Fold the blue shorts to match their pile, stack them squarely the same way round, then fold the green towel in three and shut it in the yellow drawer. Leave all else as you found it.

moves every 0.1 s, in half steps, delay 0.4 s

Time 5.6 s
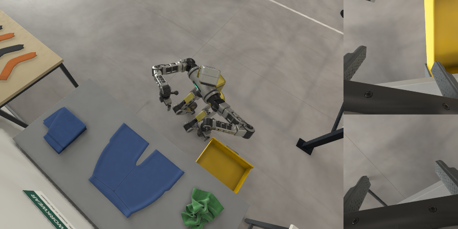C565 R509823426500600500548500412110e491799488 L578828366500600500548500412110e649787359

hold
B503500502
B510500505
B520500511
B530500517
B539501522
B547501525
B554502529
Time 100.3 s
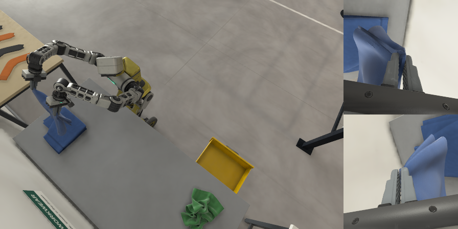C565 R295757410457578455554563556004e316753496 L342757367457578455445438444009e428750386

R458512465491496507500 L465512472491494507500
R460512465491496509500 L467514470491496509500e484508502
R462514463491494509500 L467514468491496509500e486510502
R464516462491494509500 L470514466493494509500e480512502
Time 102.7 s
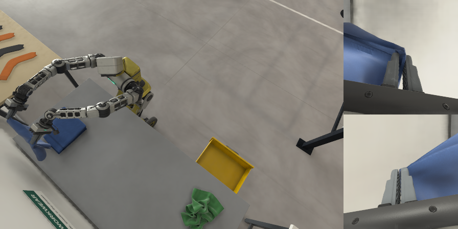C565 R257781370445546430528589536004e313775473 L307781330444545430472411464008e407772385

R500498502 L502496500
R500498502498502500500
hold
R500498500500500502500 L500500500
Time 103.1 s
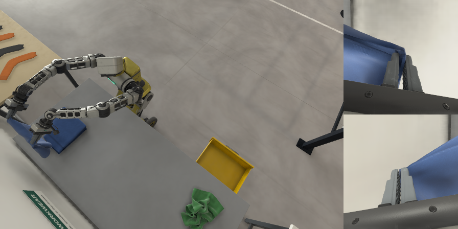C565 R257781370445546430528589536004e313775473 L308781330444545430472411464008e407772385

hold
hold
hold
hold
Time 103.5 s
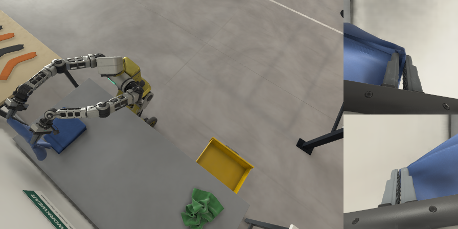C565 R257781370444545430528589536004e313775474 L308781330444545430472411464008e407771385

hold
hold
hold
hold
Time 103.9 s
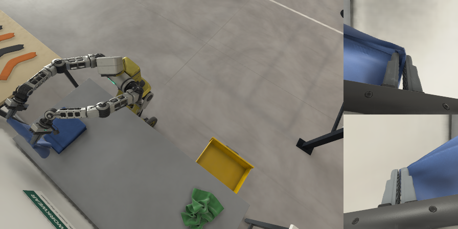C565 R257781370444545430528589536004e313775474 L308781330444545430472411464008e407772385

hold
hold
hold
hold
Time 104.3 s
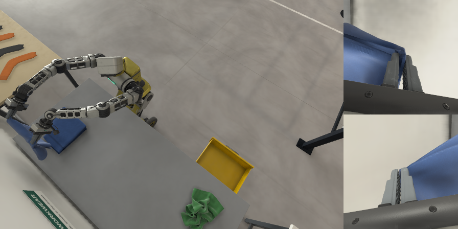C565 R257781370444545430528589536004e313775474 L308781330444545430472411464008e407772385

hold
R500508500 L500506500
R500516500 L500516500e506498497
R500526502 L502526500498500500500
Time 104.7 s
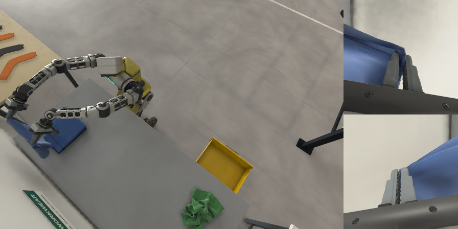C565 R257781370444545430528589536004e313775474 L308781330444545430472411464008e407772385

R502530504498500502500 L504530502
R504536504 L504538504498500502500
R504540504498500502500 L506542505
R507540509498500502500 L507540509498502502500
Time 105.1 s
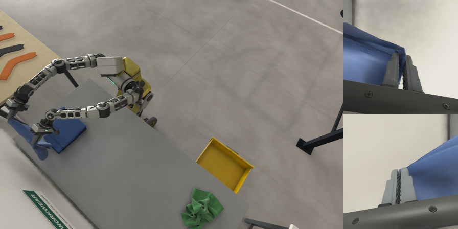C565 R257784370444545430528589536004e312777475 L308784330445545430472411465008e408772384

R509538513e485508524 L511536511
R512536517498500502500e485504526 L514536518
R516532520 L516534520
R517530524 L518530522498498502500
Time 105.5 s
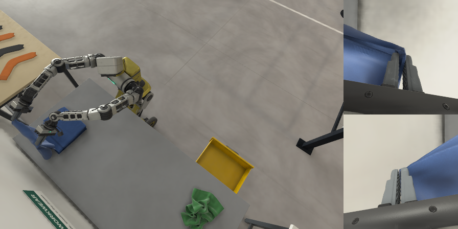C565 R258793372444543430527590534004e308780479 L309793332444543430473410466008e411774380

R519530526 L519528524
R521528527498500502500 L523526527
R523524527 L523524529e521494490
R523520529 L523520529500500502500e519492492
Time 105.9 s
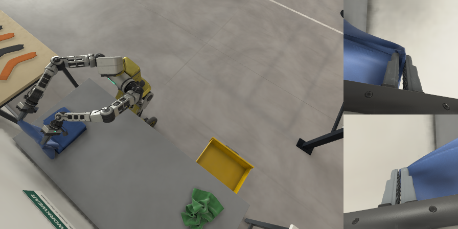C565 R262800376443542429526591533004e305782486 L312801336443542429473409467008e415775377

R523520531 L523520529e517496492
R523520531 L525520529498500500500e517498492
R523520531 L525520531e515498494
R523520531498500502500 L525518529e515498494
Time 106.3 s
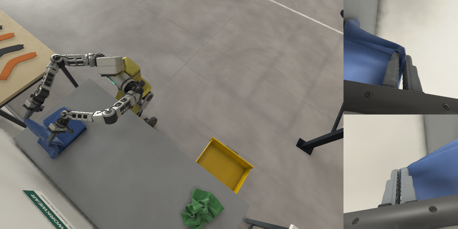C565 R267806383443541429525591532004e302784493 L318806343443541429475409468008e420774375

R523520529 L523520529500500500500e513500493
R523520529 L523520529e511500495
R523520529 L523522529
R523522531 L523522529500500502500
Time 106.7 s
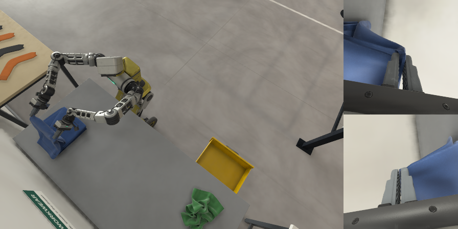C565 R272810389443540429525591532004e300786500 L323810349443541429474409468008e423773373

R523522529 L523522529
R523522529 L523522529498500500500
R521522529498500502500 L523524529
R521522529 L523524529
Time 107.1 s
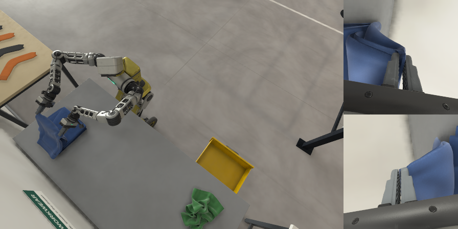C565 R278816396443540428525592532004e299788506 L328816356442540429475408469008e425774372

R523524529 L525524527
R523522529e500504520 L523522529e498500500
R523524529 L523522529
R521522529 L523522529
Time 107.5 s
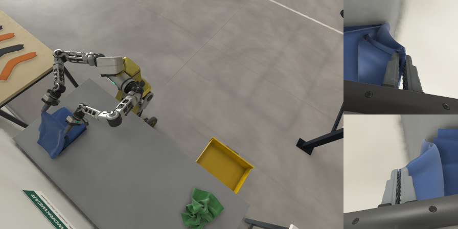C565 R283821403443539428524592531004e299792512 L333821362442539428475408469008e426776371

R521526529 L523526527498500502500
R521524529498500502500 L523526529
R521524529 L523524529
R521524529 L521522529
